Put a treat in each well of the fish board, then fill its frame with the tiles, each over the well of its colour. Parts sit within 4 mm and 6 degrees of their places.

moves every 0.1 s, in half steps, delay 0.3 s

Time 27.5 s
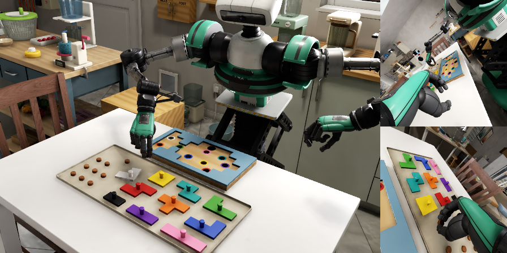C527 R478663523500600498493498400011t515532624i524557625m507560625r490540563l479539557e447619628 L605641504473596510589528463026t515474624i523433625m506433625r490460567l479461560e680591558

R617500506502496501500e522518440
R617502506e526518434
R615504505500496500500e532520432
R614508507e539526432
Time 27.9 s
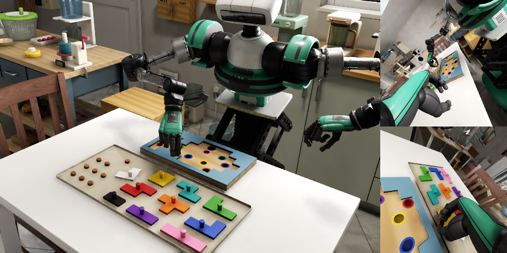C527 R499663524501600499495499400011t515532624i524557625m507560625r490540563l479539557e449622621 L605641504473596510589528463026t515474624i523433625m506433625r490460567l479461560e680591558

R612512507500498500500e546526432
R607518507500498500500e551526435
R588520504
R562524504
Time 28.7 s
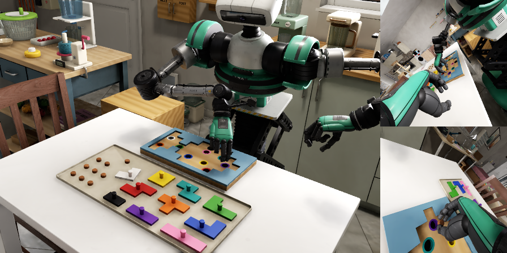C527 R539669526500600499498499400011t515532624i524557625m507560625r490540563l479539557e466632595 L606641504473596510589528463026t515474624i523433625m506433625r490460567l479461560e680591558

hold
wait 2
R499504502
R500510504
R500514504
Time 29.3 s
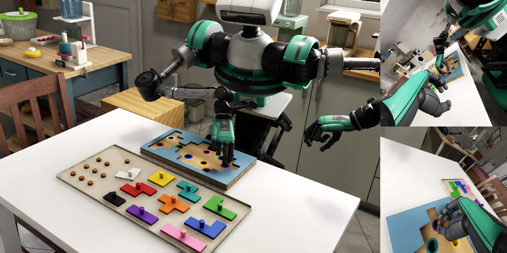C527 R539670526500600499498499400011t515532624i524557625m507560625r490540563l479539557e466632596 L606641504473596510589528463026t515474624i523433625m506433625r490460567l479461560e680591558

R501514503t501502500
R499512502501500498500t500501500m500499500
R499508502t500499500i500501500m500501500
Rt499495500i500507500m500505500r500500501l500500501
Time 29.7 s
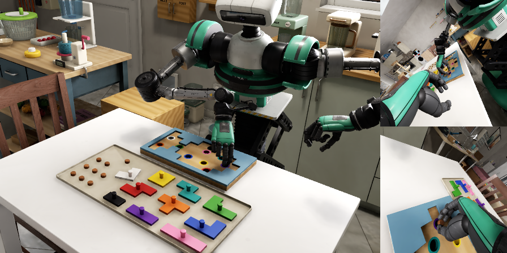C527 R539672527500600499498499400011t515532624i524557625m507560625r490540563l479539557e466633597 L606641504473596510589528463026t515474624i523433625m506433625r490460567l479461560e680591558

Rt499497500i500508500r500500502l500500502
hold
hold
Rr500500501
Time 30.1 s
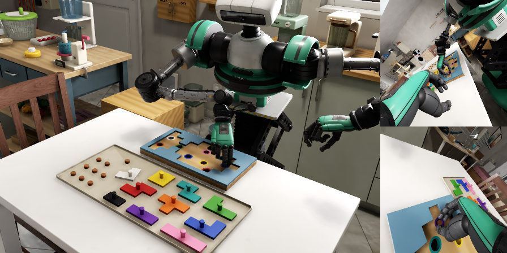C527 R539673527501600500498500400017t515530624i524560625m507562625r491540564l479539558e466634597 L606641504473596510589528463026t515474624i523433625m506433625r490460567l479461560e680591558

hold
R500498500
R500486500
R496474500t500497500i500503500m500503500
R477468499
R450468501
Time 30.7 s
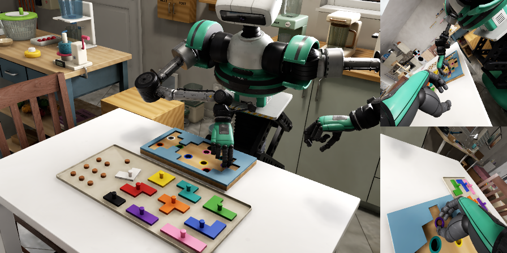C527 R539673527501600500498500400020t515529624i524564625m507564625r491540566l479539559e466634597 L606641504473596510589528463026t515474624i523433625m506433625r490460567l479461560e680591558

R421472501e451470547
R399480502e445466564
R388486500e448468574
R386488500e456470576
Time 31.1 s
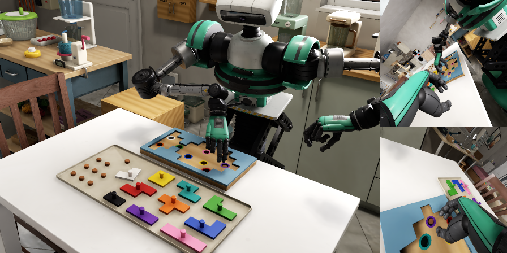C527 R533667527501600500498500400026t515527624i524567625m507567625r491540566l479539559e463631599 L606641504473596510589528463026t515474624i523433625m506433625r490460567l479461560e680591558

R386492500e462472573
R387494501e469474570
R387498501e475476565
R386496500e481476559
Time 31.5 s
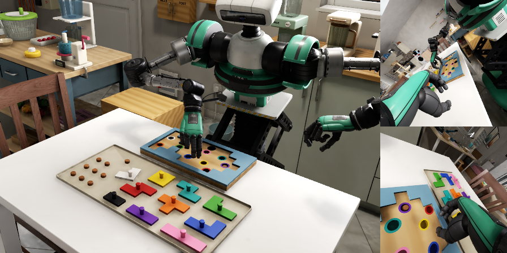C527 R510664527501600500498500400026t515526624i524567625m507567625r491540566l479539559e452625613 L605641504473596510589528463026t515474624i523433625m506433625r490460567l479461560e680591558

R387500501499500502500e485478552
R387500501e490480546
R388502500e494486539
R387504499e496486533
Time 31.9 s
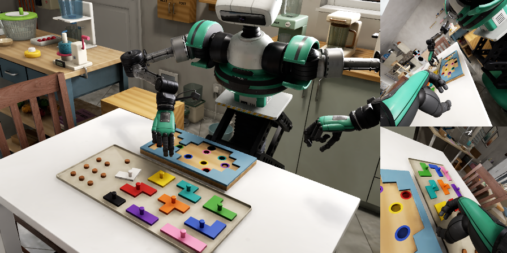C527 R484663527501600499498499400026t515526624i524567625m507567625r491540566l479539559e446618629 L606641504473596510589528463026t515474624i523433625m506433625r490460567l479461560e680592558

R386508500
R387510501
R390512501
R395518501
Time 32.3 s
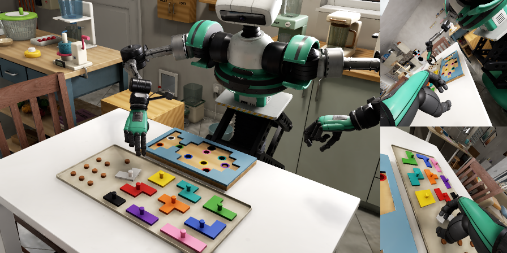C527 R460665527501600499498499400026t515526624i524567625m507567625r491540566l479539559e445615636 L606641504473596510589528463026t515474624i523433625m506433625r490460567l479461560e680591558

R416520501
R442522501
R471520501
R488516500
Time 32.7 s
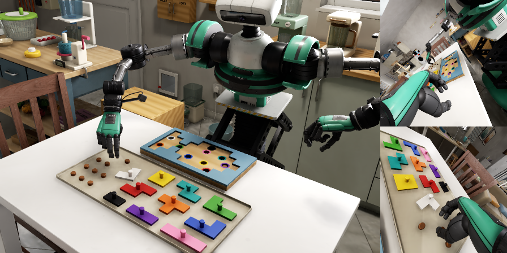C527 R441667527501600499498499400026t515526624i524567625m507567625r491540566l479539559e445615637 L605641504473596510589528463026t515474624i523433625m506433625r490460567l479461560e680591558

hold
hold
hold
hold
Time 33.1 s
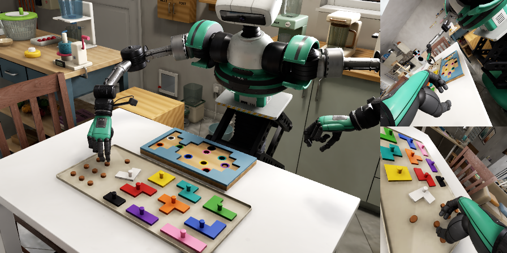C527 R435671527501600499498499400026t515526624i524567625m507567625r491540566l479539559e446617636 L606641504473596510589528463026t515474624i523433625m506433625r490460567l479461560e680591558

hold
R502508501
R502516501t500503500i500499500m500498500
R500524500t500505500i500496500m500496500
R500526500t500505500m500496500
R500520500t500504500i500496500m500496500
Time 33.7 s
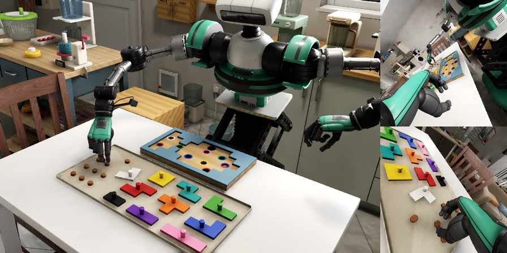C527 R436672528501600499498499400026t515527624i524567625m507567625r491540566l479539559e446617636 L606641504473596510589528463026t515474624i523433625m506433625r490460567l479461560e680591558

R500512500t500504500i500496500m500496500
Rt500504500i500496500m500496500
Rt500499500i500496500m499500500
Ri500496500m500501500
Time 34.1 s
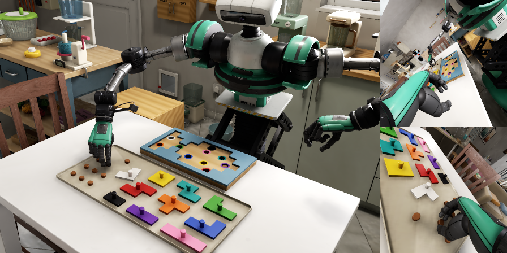C527 R435677527501600499498499400014t515532624i524562625m507561625r491540566l479539559e446619635 L605641504473596510589528463026t515474624i523433625m506433625r490460567l479461560e680591558

Ri500496500
Ri500496500
R500500500500502500500t500501500i500499500
Rt501504499m500498499r500500499
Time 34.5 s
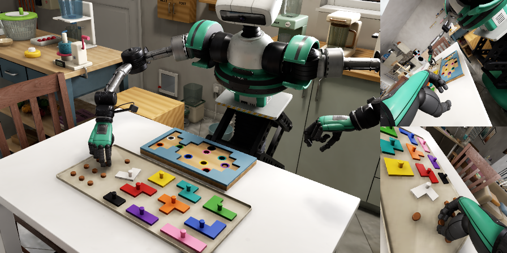C527 R435677527501600499498499400013t515531625i524558625m506562625r491540566l479539559e446619635 L606641504473596510589528463026t515474624i523433625m506433625r490460567l479461560e680591558

Rr499500498l500500499
R500496500l500500498
R500486500t500503500i499499500r500501498
R504472500
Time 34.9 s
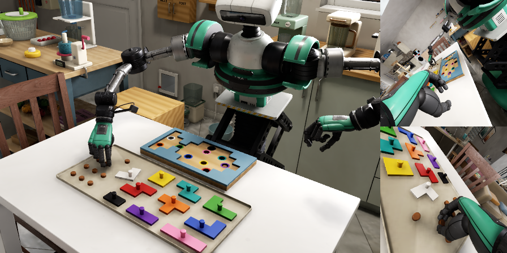C527 R435677527500600499497499400012t515532624i524556625m507562625r490540565l479539559e446619635 L606641504473596510589528463026t515474624i523433625m506433625r490460567l479461560e680591558

R526458505i499498499e495480508
R551450506r500500499l500500499
R580454509
R598466510
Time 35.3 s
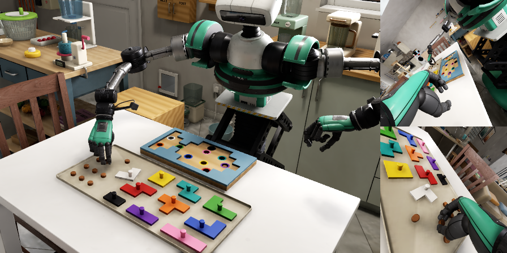C527 R437672528500600499497499400011t515533625i523556625m507561625r490541563l479539557e446617636 L605641504473596510589528463026t515474624i523433625m506433625r490460567l479461560e680591558

R608476512
R610482514
R611488512501498498500
R611490512
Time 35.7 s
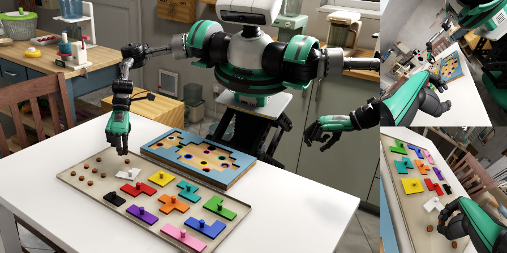C527 R453665529500600499497499400011t515533625i523556625m507561625r490541562l478539556e445615639 L606641504473596510589528463026t515474624i523433625m506433625r490460567l479461560e680591558

R613492513e502506475
R613494513
R611496512
R611500512
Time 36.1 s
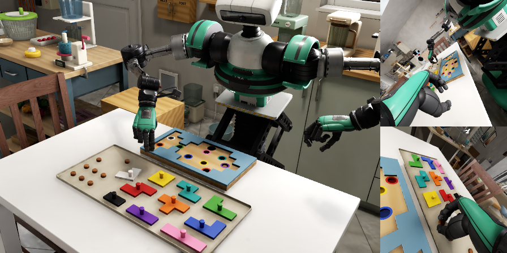C527 R476663532500600499498499400011t515533625i523556625m507561625r490541562l478539556e445616638 L605641504473596510589528463026t515474624i523433625m506433625r490460567l479461560e680591558

R611502512t499503499i500499500
R611504512
R613506513e525528428
R611508512e532528423
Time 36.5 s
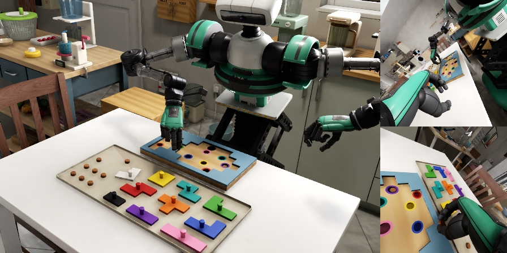C527 R499662534501600499498499400011t515533625i523556625m507561625r490541562l478539556e447619630 L605641504473596510589528463026t515474624i523433625m506433625r490460567l479461560e680591558

R608514512e540532423
R604518512e546534428
R582520510
R557520508
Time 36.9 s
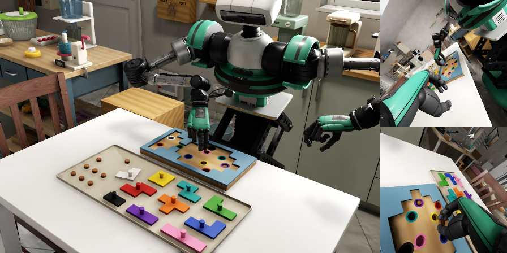C527 R522664537501600499498499400011t514533624i524556625m507561625r490541562l478539556e452626615 L606641504473596510589528463026t515474624i523433625m506433625r490460567l479461560e680591558

R530520505
R511516502
hold
hold
